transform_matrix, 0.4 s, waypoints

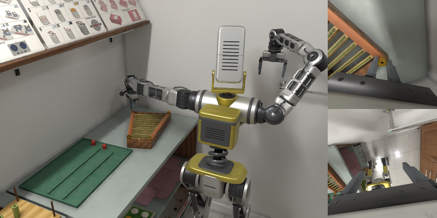R 376 -148 434, 0 0 -100, 0 -100 0, 110. L 324 720 78, 0 0 -100, 53 85 0, 24. Base. Camera -1292 -326 960, 81 40 -42, 44 -90 -1
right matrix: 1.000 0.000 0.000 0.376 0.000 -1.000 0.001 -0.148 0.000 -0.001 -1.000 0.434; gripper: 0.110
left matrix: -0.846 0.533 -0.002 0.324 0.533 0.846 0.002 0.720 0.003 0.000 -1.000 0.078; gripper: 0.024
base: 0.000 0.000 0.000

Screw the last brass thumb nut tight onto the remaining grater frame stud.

left matrix: -0.154 0.988 -0.001 0.325 0.988 0.154 0.004 0.720 0.004 0.000 -1.000 0.078; gripper: 0.000
